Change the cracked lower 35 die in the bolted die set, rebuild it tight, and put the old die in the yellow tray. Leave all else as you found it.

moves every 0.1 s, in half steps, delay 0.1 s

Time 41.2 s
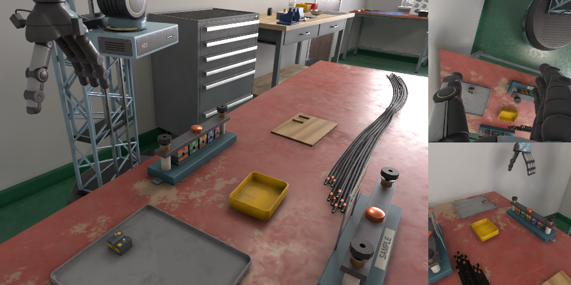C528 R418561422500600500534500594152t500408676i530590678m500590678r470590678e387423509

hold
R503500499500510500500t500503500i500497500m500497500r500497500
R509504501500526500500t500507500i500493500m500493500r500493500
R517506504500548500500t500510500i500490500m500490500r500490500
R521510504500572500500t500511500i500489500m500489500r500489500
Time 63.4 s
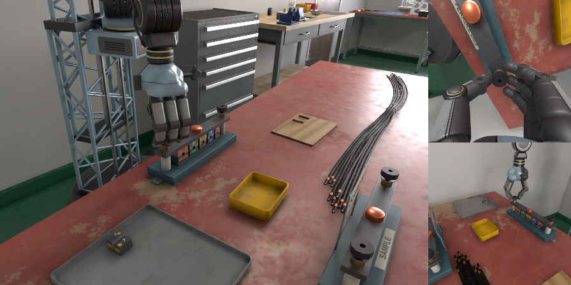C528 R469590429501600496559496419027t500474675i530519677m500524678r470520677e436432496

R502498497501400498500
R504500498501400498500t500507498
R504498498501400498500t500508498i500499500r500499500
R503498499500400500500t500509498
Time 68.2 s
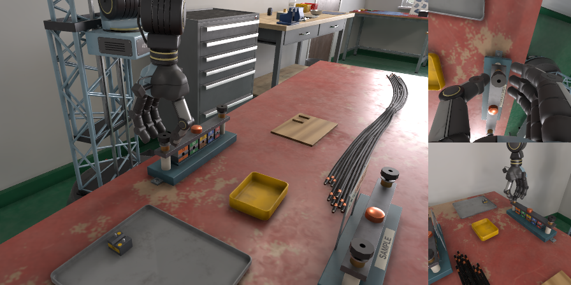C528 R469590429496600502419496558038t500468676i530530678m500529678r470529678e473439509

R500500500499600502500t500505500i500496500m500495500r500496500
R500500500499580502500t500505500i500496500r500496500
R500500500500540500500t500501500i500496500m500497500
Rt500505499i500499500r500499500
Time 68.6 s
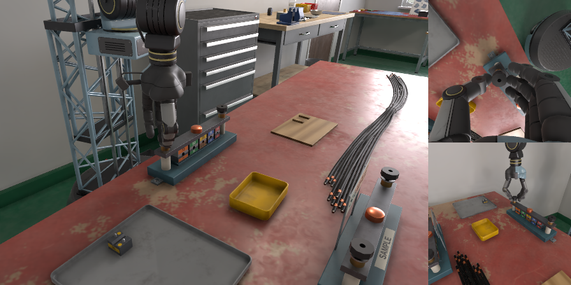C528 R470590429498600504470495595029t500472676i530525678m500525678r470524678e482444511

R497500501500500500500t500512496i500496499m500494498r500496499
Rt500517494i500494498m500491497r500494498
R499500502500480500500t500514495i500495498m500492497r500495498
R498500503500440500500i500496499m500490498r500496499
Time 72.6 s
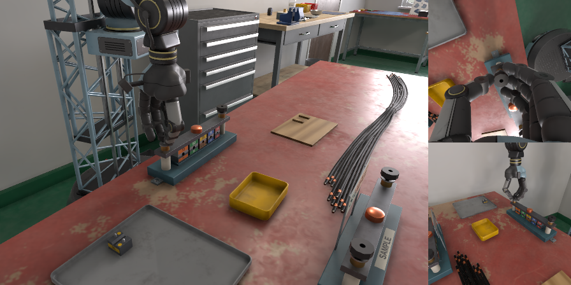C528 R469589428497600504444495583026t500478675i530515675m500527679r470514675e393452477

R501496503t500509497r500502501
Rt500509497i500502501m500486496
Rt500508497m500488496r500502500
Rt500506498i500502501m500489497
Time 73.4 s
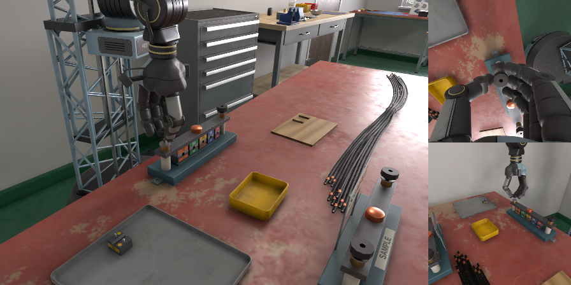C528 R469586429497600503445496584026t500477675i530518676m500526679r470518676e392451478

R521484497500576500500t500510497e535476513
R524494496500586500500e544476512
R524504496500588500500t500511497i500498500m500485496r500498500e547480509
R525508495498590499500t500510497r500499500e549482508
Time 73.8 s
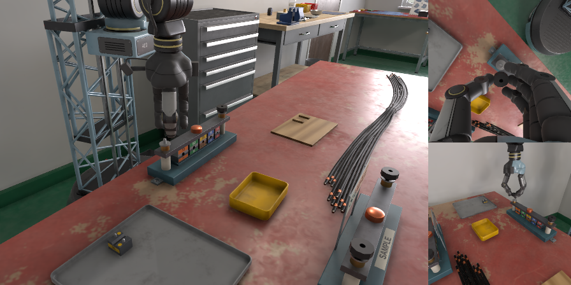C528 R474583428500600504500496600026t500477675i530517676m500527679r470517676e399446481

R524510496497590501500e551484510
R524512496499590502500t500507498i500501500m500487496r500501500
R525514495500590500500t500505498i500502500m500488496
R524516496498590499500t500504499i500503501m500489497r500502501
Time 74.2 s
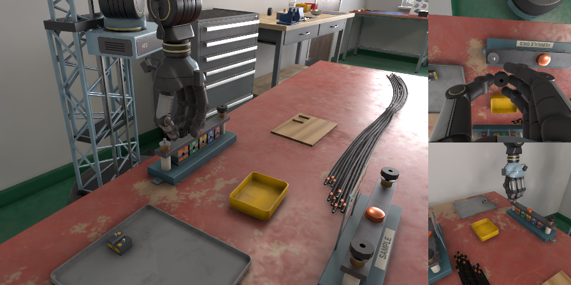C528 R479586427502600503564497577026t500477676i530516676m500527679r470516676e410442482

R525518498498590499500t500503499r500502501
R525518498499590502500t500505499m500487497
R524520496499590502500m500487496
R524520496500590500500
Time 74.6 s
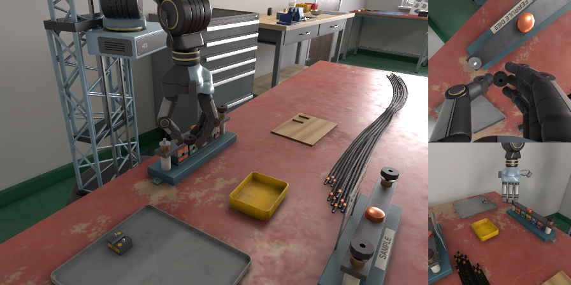C528 R485590426502600501598498519027t500476676i530519677m500526679r470518677e424441485

R524522496498592499500m500490497e559504508
R527524496499592502500t500506498r500501500e564506508
R527526496499594502500t500505498i500501500m500491497
R525526498499594502500
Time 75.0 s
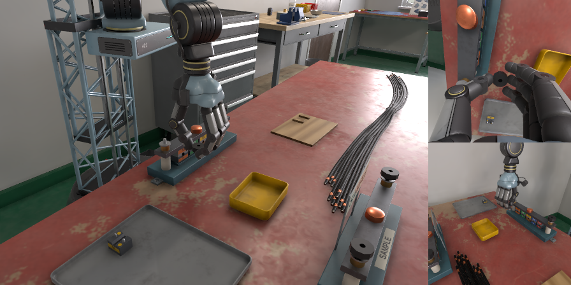C528 R491595425502600499587498451027t500475676i530519677m500525679r470518677e437442487

R527528496498594499500
R527530496498594499500t500507498m500489497
R525536495500596500500t500509497i500499499r500499499
R527540496499596502500i500498499m500488496
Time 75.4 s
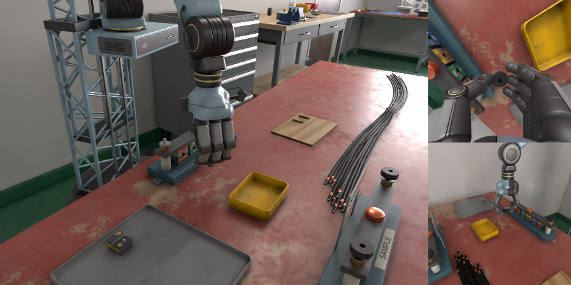C528 R496602424501600498533498405027t500475676i530520677m500525679r470519677e453445489

R524548496499590502500
R521552497498578499500t500507498m500491497r500499500
R513546499498548499500t500502499i500501500m500497499r500500501e534534491
R504534501500520500500t500499500m500501500r500501500
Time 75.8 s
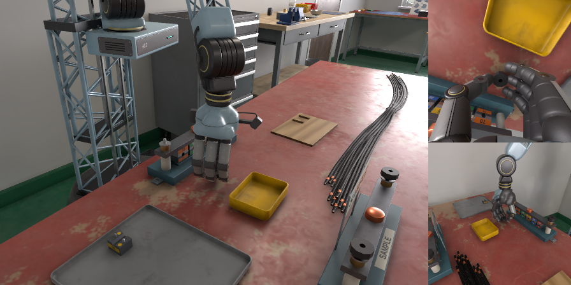C528 R501612423499600499471498404027t500476676i530518677m500526679r470517676e468453490

R500518500i500502500r500502500
R500508500t500499500i500502500r500502500
Rt500498500i500502500m500501500r500502500
Rt500496500i500504500m500503500r500504500
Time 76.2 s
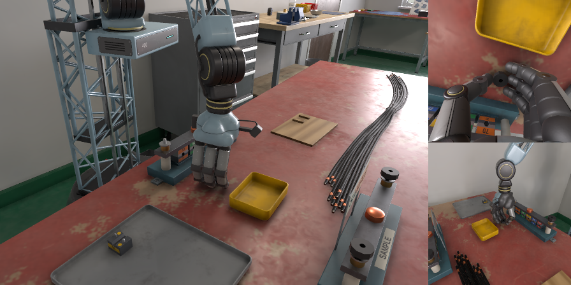C528 R501615423499600499466499406029t500475676i530520677m500527679r470519676e470456488

Rt500491501i500508501m500507500r500509501
R500506500t500487500i500511501m500510499r500512501
Rt500486501m500510499r500510501
Rt500486501i500506501m500508499
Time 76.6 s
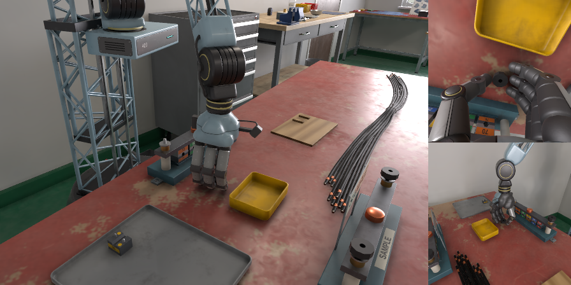C528 R502615423499600499466499406040t500470675i530528677m500534678r470528677e470456488

Rm500500501
Rt500489501i500503500m500498500r500503500
R501504503t500495501i500501500m500499500r500501500
R501492503t500501501m500497500
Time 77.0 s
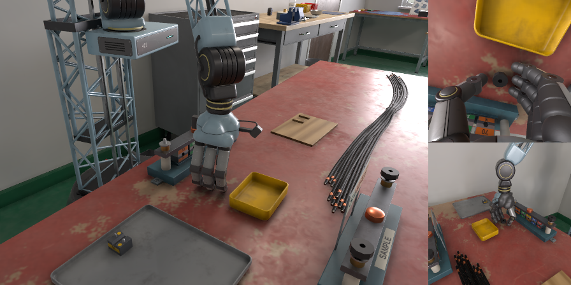C528 R502615423500600499466499406052t500462675i530533678m500536678r470533678e470456488

R499474504499502502500t500502500i500499500m500499500r500499500
R500444514497514501500t500513498i500494499m500494499r500494499
R503418528497530501500t500522494i500488498m500489498r500488498
R505414554499554502500t500500501i500501500m500498500r500501500
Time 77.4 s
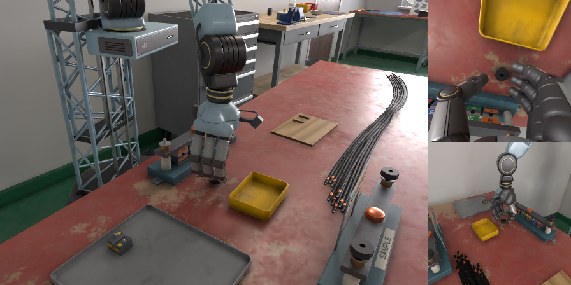C528 R502607425499600498459498409044t500466675i530530677m500533677r470530677e470452492

R508422572500576500500t500495502r500504501
R507436581499586502500
R507450581499588502500e529456588
R508462582501588503500
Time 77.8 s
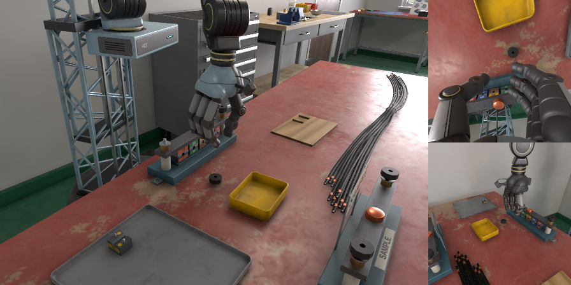C528 R503591440498600498416497445042t500467676i530532678m500532678r470532678e474438511

R507468581502588501500
R508472582501586503500
R507478581501586503500
R508484579501586503500
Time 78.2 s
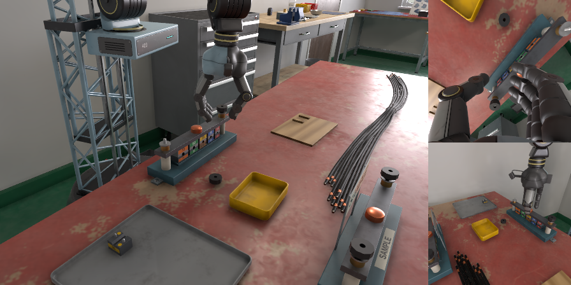C528 R504584458497600500400497509043t500466676i530533678m500532678r470532678e479431529

R505488580501586503500
R508494579500586500500
R507500576500584500500e514492559
R503508557502564501500
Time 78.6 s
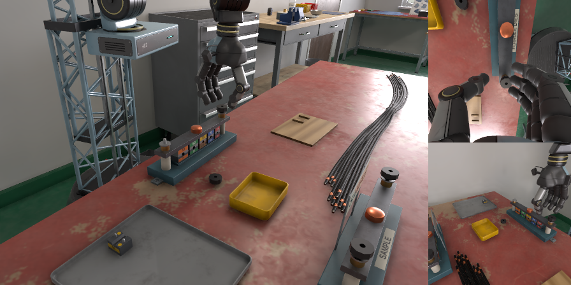C528 R506582476498600502427497568043t500466676i530533678m500532678r470532678e484427546

R503514535502538501500
R502512516502518501500
hold
hold
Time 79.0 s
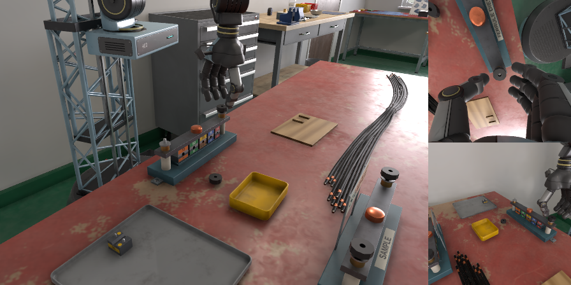C528 R506585482498600504447496585043t500466676i530533678m500532678r470532678e486427552

R500500500
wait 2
R499514502500496500500
R499526502500490500500t500502500i500499500m500499500r500499500
R499530502500488500500t500505500i500496500m500495500r500495500
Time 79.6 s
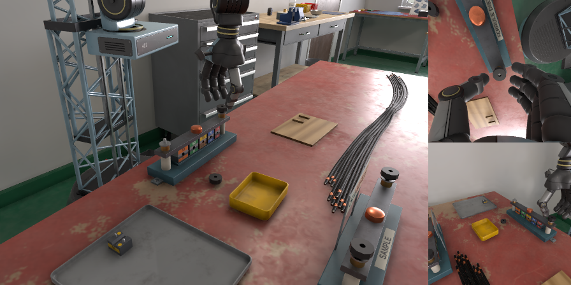C528 R506586483497600504446495584043t500466676i530533678m500532678r470532678e487428551

R496528502500490500500t500509500i500492500m500492500r500492500
R496518502500494500500t500507500i500490500m500490500r500490500
Rt500505500i500496500m500496500r500496500
Rt500499500i500496500m500496500r500496500
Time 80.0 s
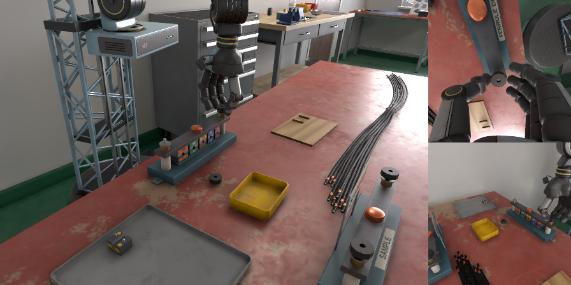C528 R506591483497600504440495580031t500471676i530526678m500526678r470525678e489431548

Rt500506499i500499500m500498500r500499500
R500500500500492500500t500516494i500494498m500493498r500493498
R500500500500452500500t500526489i500489496m500488496r500489496
R499500502500412500500t500526489i500489496m500487495r500489496
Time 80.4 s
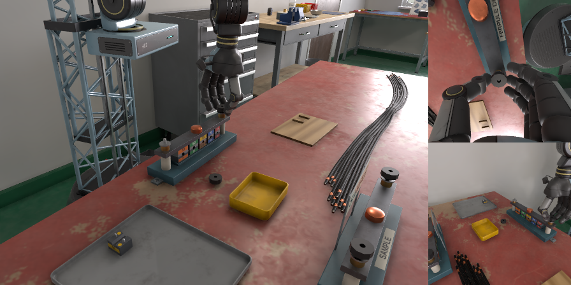C528 R506591483497600503438496578028t500473676i530522677m500524678r470521678e489430548

R499500502502392501500t500524491i500492498m500485495
R498498503502388501500t500521492
R496498502503388499500t500518494i500500501m500485496r500500501
R494498501501388498500t500515494i500502501r500502501e455482463
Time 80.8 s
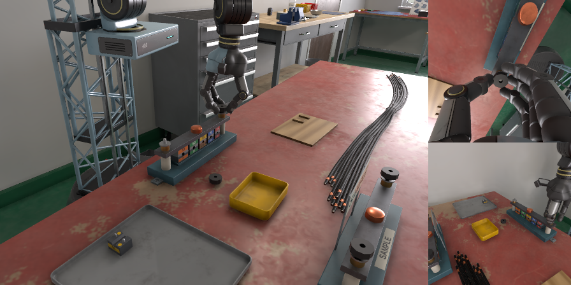C528 R507591483495600500401495516025t500477675i530512674m500526678r470511674e483428543

R496498502500388500500t500513495i500503501m500487496r500503501
R497498501500388500500t500509497m500491498r500502501
R498498499503390499500t500503499i500499500m500497499r500499500
R498498499503392499500t500499500m500499500
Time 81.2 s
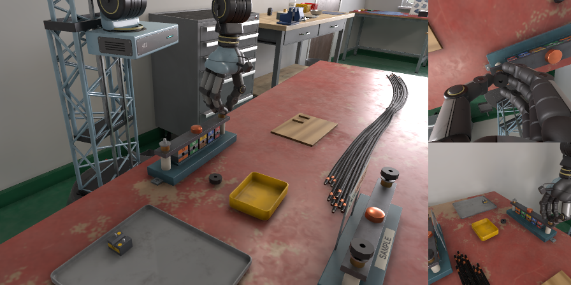C528 R506591483496600497422495437026t500476675i530514675m500526678r470513675e475425536

R498500499501392498500m500500499
R501500498501392498500m500500499e451494458
R501500498500394500500m500499500
R501498498500396500500t500502500
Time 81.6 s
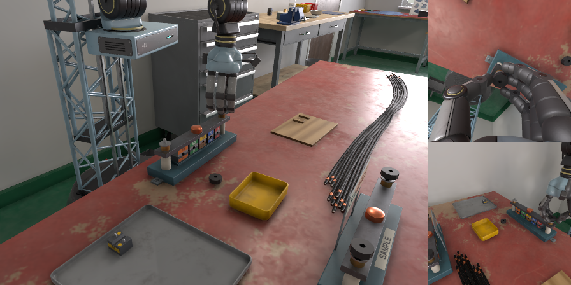C528 R506591483499600495493495400030t500474675i530512675m500527678r470512675e466423528

R500498500501396498500
R498500499503398499500t500504499
R499500497502400501500
R499500497500400500500e451508451
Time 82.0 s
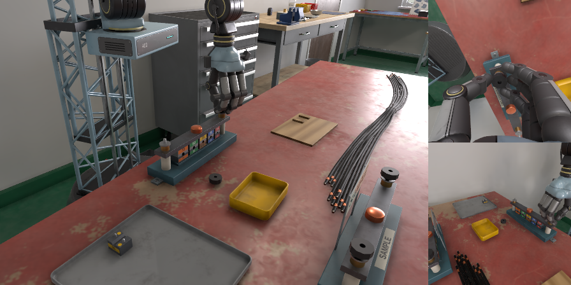C528 R506591483503600497565496424030t500473676i530512675m500526678r470512675e457423520

R499500497501400498500t500506498
R501500496501400498500
R504500498500400500500t500507498
R504500498500398500500
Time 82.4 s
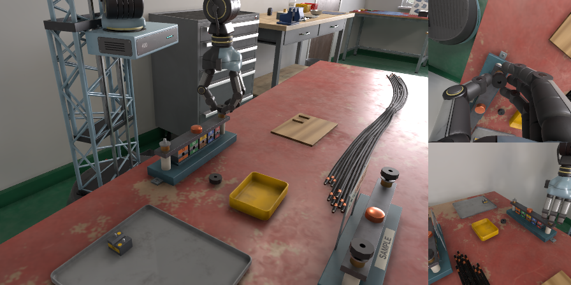C528 R506591483504600499599496490030t500473676i530512675m500526678r470512675e447425510

R504500498500398500500t500508498
R506500499501400498500t500509497
R506500502500400500500
R506500502500400500500t500510497e459532449
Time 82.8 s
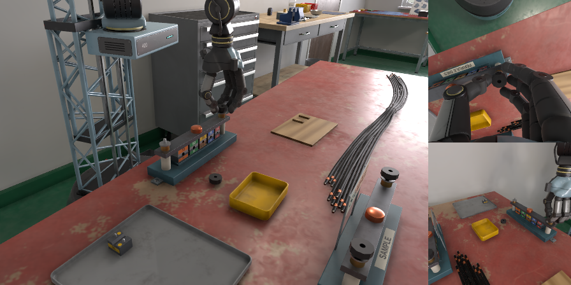C528 R505591483503600502578496562030t500473676i530512675m500526678r470512675e438429500

R506500502502400501500t500510497m500499500
R503500502502400501500m500498500
R504500505500402500500t500510497
R503498507500404500500t500510497m500497500
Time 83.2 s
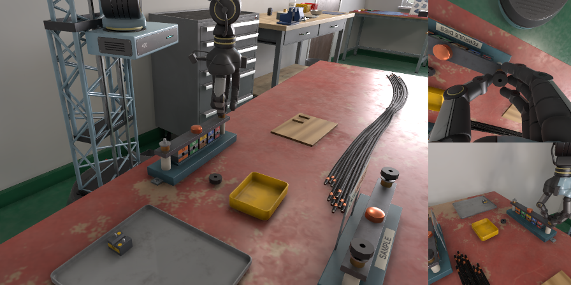C528 R506591482500600504514496599028t500474676i530512675m500526679r470512675e429436490

R501500506500404500500t500510496e470536461
R501500506500404500500t500509496i500501500m500497499r500501500
R501498503500404500500t500505496i500505500m500500499r500504500
R501500503500404500500t500500497i500513501m500504498r500513501
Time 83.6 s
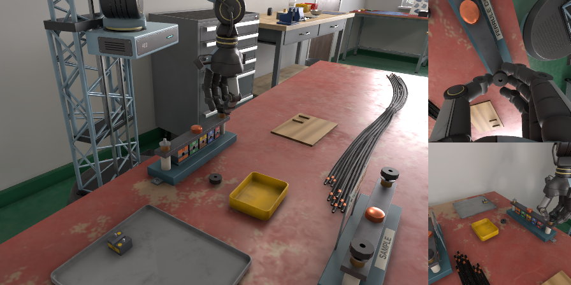C528 R506591482498600503444496583027t500475675i530512675m500526679r470512675e423443482

R499500504500454500500t500496498i500516502m500505498r500516502
R498500503500532500500t500494500i500514503m500505499r500514503e507492507
R499498502502582501500t500493501m500503500r500509502
R500500500500596500500t500493502i500504501m500501501
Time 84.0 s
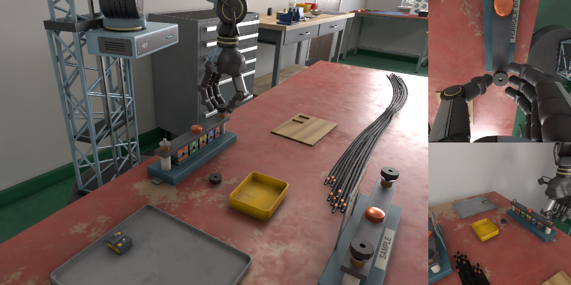C528 R506591483497600503423496564035t500473673i530527677m500531677r470526677e421446480

R500500500500598500500t500495502i500502501r500503501
R501500503500598500500
R500498500500596500500e526472534
R500498500500596500500
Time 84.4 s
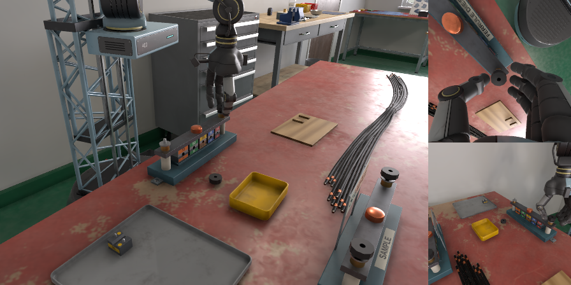C528 R506591483499600504486496599042t500467675i530531678m500532678r470531678e428438487

R498500499500598500500
R500500500500600500500
R500500500500600500500
R499498502500600500500
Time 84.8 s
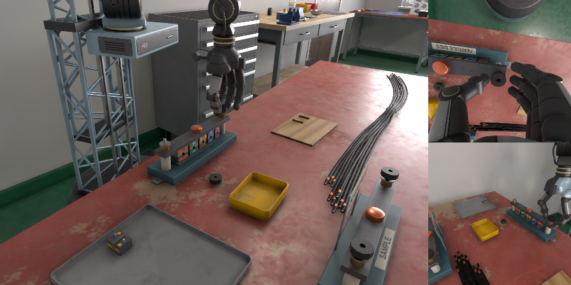C528 R506591483502600503557496582042t500466675i530531678m500532678r470531678e434432496

R499498502500600500500
R500500500500600500500
R500500500500598500500
R500500500500598500500
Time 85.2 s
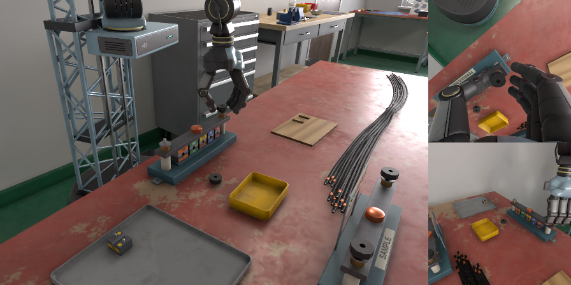C528 R506591483504600501598496519042t500466675i530531678m500532678r470531678e443426506

R500498500500600500500e538488541
R499500502500600500500
R497500501500600500500
R500500500499602502500
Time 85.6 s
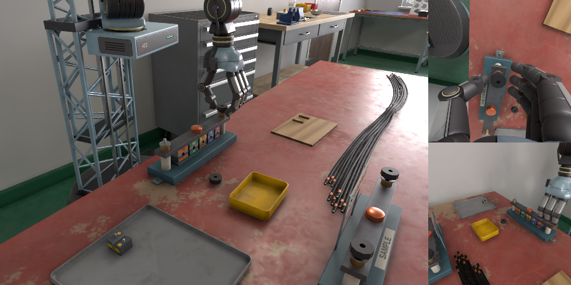C528 R506591483504600498584496446042t500466675i530531678m500532678r470531678e452424515

R500500500499602502500
R500500500497604501500
R500498500497604501500e540500538
R500498500500604500500
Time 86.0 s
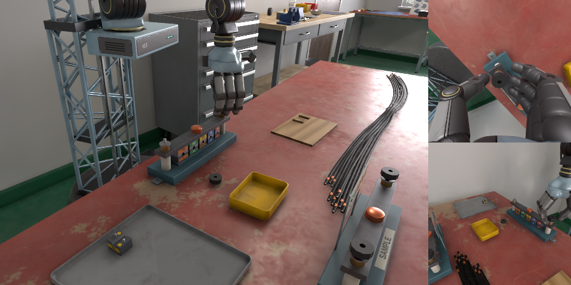C528 R506591483501600496521496402042t500466675i530531678m500532678r470531678e462423525

R498500499500604500500
R500500500497606501500
R501500503497608501500
R499500502500608500500
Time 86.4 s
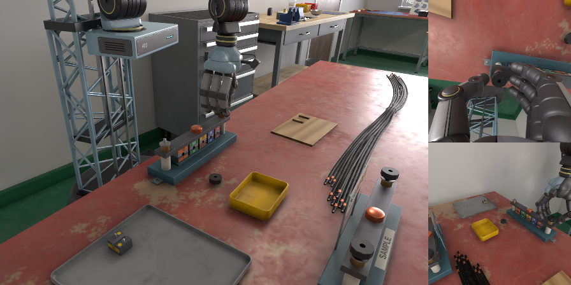C528 R506591483498600496444496417042t500466675i530531678m500532678r470531678e470423533

R498502499500608500500
R500500500499608502500t500501501i500497500m500498500r500497500
R500500500499610502500t500504501i500494500m500495500r500494500e536512529
R500500500498610499500t500504500
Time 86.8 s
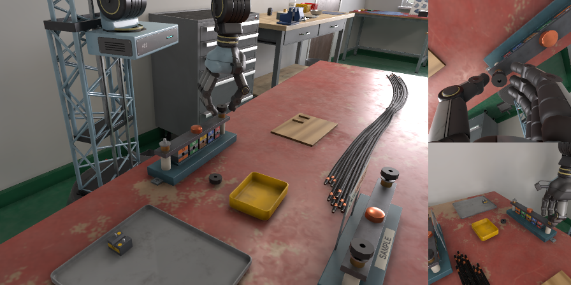C528 R506591483496600500401496485042t500466676i530531678m500532678r470531678e479426540

R498500499498610499500t500505500i500494500m500495500r500494500
R500500500499604502500t500506500m500495500
R500500500499566502500
R500500500500524500500t500505498i500497499m500498499r500497499
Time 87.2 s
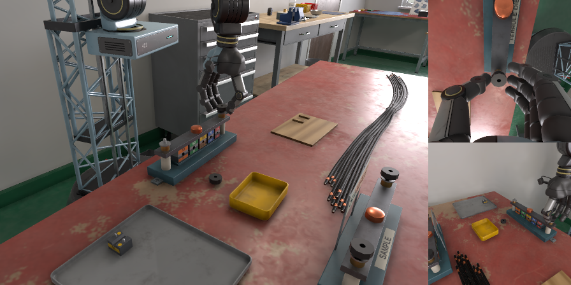C528 R506591483497600503422496563032t500471676i530524678m500526678r470524678e486429546

Rt500509496i500495498m500496498r500495498
Rt500510496i500495498m500495498r500495498
R497500501500494500500t500510497i500495499m500494499r500495499
R496500502500456500500t500510497i500496499r500496499
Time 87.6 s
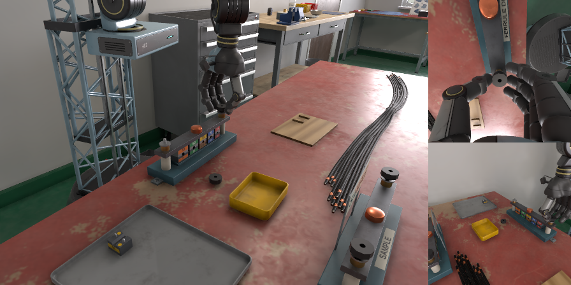C528 R506591483497600503430496571028t500474675i530520677m500525678r470520677e487430547

R496500502500412500500m500493499
R497498501502392501500e462482470
R497498501502386501500t500508498i500500501m500495499r500500501
R497500501500386500500t500507499i500501501r500501501
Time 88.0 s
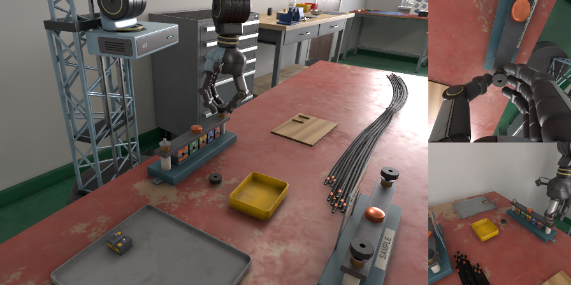C528 R506591483496600501403495525027t500474675i530516676m500524678r470516676e483427543

R497500501500386500500t500506499i500502501r500502501
R500500500500386500500t500505499m500496499
R500500500502388501500t500503499i500502500m500497499r500502500
R500500500503392499500t500501500i500503501m500498500r500503501
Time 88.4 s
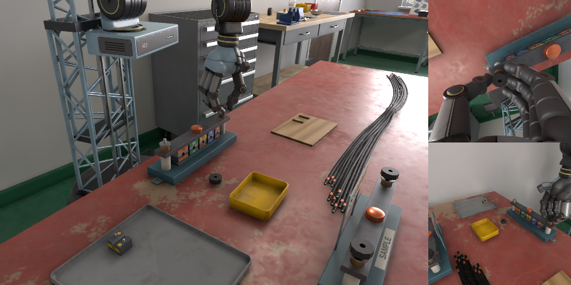C528 R506591483496600497417495444027t500474676i530518677m500525678r470518677e475425537

R500500500503392499500
R501500498501392498500t500499500e452492459
R500500500500394500500m500498499
R500500500500396500500i500501500r500501500
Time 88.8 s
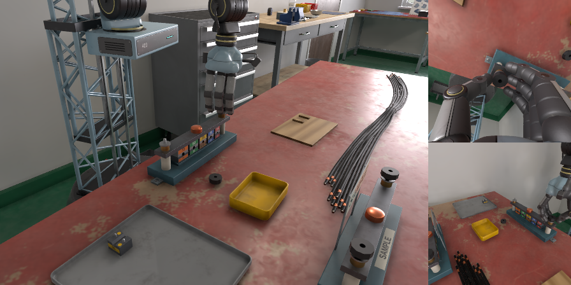C528 R506591483499600496485495401029t500474676i530520678m500526679r470520678e466423529

R502500501503396499500
R500498500503396499500t500503499m500497499
R500498500501398498500t500504499i500499500m500495499r500499500
R500500500500400500500t500506498i500498499r500498499e452508452
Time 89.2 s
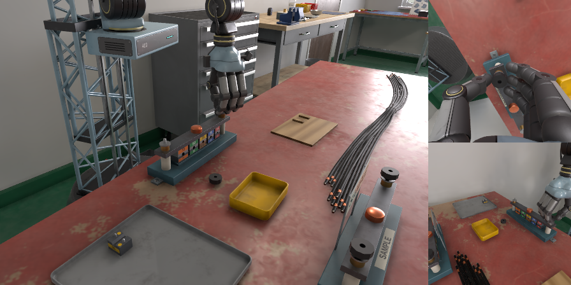C528 R506591483502600496560496420030t500472676i530521678m500525678r470521678e457423521

R500500500500400500500t500507498m500495499
R501500498503398499500i500498499r500498499
R501500498503398499500
R503500499500398500500
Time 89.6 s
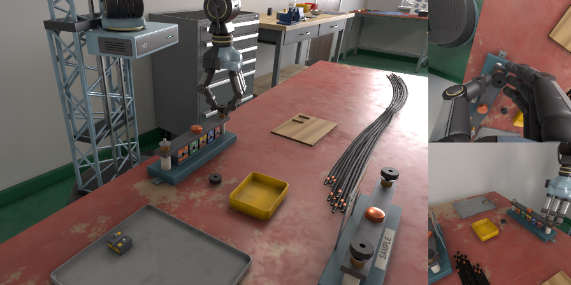C528 R506591483504600499599496485029t500473676i530519677m500524678r470519677e447425511

R503498499500400500500
R503500499500400500500
R504500498501398498500t500507498
R504498501500398500500e456532450
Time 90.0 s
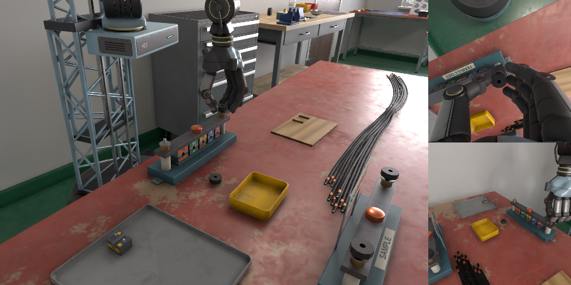C528 R505591483503600502582496558028t500472676i530519677m500524678r470519677e438429501

R504500501500402500500m500497499
R504500501502404501500t500506498
R503500502502402501500
R503500502500402500500
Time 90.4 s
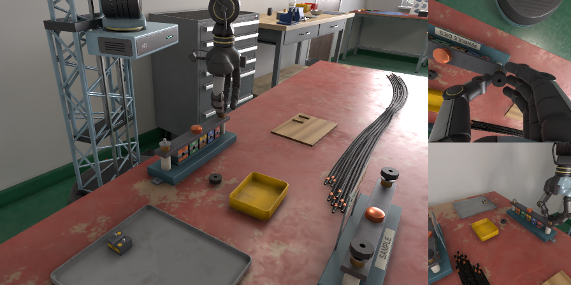C528 R506591483500600504520496598028t500473676i530519677m500524678r470519677e429435491

R503500502500404500500
R502500504500404500500t500505499
R502500504500402500500t500503499m500498499e474538464
R502500504500404500500t500499500m500499500
